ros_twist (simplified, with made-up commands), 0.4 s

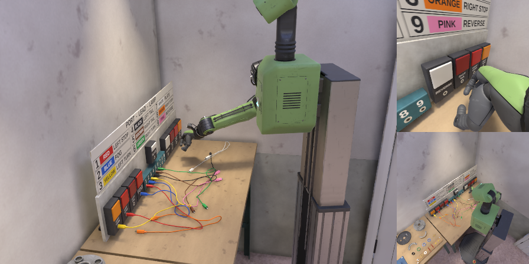R 430 -525 89, 52 8 -85, 21 -98 4, 13, tips 17 27 106, 17 67 108, 6 44 74, -10 40 66. Base. Camera 346 1152 877, 0 -92 -39, -100 2 -4

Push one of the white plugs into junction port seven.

twist: {linear: {x: 0.001, y: -0.001, z: -0.046}, angular: {x: 0.00, y: 0.00, z: 0.00}}
gripper: {position: 0.013}
thumb: {thumb_x: 0.000, thumb_y: 0.000, thumb_z: 0.000}
index: {index_x: 0.000, index_y: 0.000, index_z: 0.000}
middle: {middle_x: 0.000, middle_y: 0.000, middle_z: 0.000}
ring: {ring_x: 0.000, ring_y: 0.000, ring_z: 0.000}
cmd_vel: {linear: {x: 0.000, y: 0.000}, angular: {z: 0.000}}
